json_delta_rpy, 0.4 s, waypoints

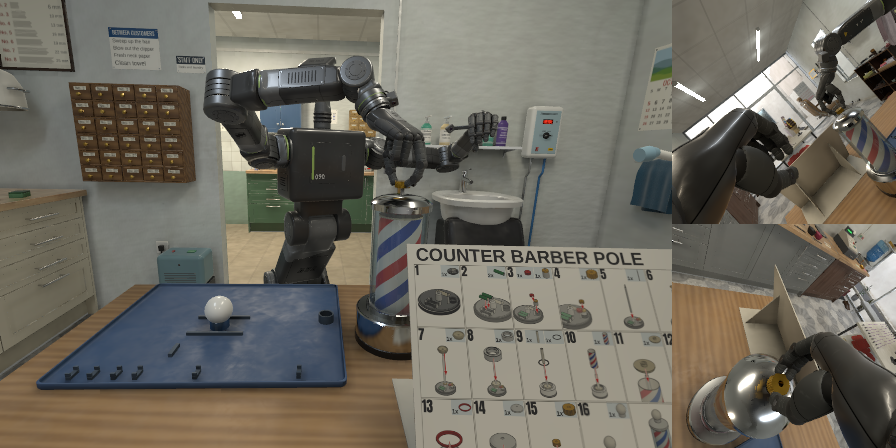R 582 -89 346, 1 1 -100, 94 35 2, 22, tips 15 29 124, 24 67 125, 6 66 125, -10 43 56, -22 42 51. L 443 268 426, 48 -51 -71, -39 60 -69, 16, tips 15 -31 124, 21 -62 125, 4 -62 126, -12 -62 122, -28 -65 109. Base. Camera 1103 -502 397, -87 45 -22, 45 89 2

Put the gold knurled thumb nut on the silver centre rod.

{"right": {"position": {"x": 0.3, "y": 0.2, "z": -8.6}, "grip": 0.08, "thumb": {"thumb_x": 1.5, "thumb_y": 14.5, "thumb_z": -4.0}, "index": {"index_x": -0.9, "index_y": -6.3, "index_z": -1.8}, "middle": {"middle_x": -0.4, "middle_y": -8.3, "middle_z": -2.9}, "ring": {"ring_x": -0.2, "ring_y": -0.6, "ring_z": 0.4}, "little": {"little_x": 0.7, "little_y": -0.8, "little_z": 0.7}}, "left": {"position": {"x": -0.1, "y": 0.2, "z": 0.1}, "rotation": {"roll": 0.1, "pitch": 0.0, "yaw": 0.0}, "thumb": {"thumb_x": 0.0, "thumb_y": 0.1, "thumb_z": 0.2}, "index": {"index_x": 0.0, "index_y": 0.4, "index_z": 0.3}, "middle": {"middle_x": 0.0, "middle_y": 0.3, "middle_z": -0.2}, "ring": {"ring_x": 0.0, "ring_y": 0.1, "ring_z": 0.0}, "little": {"little_x": 0.0, "little_y": -0.3, "little_z": 0.1}}, "base": {"forward": -0.2, "left": -0.4, "turn_left": 0.0}}
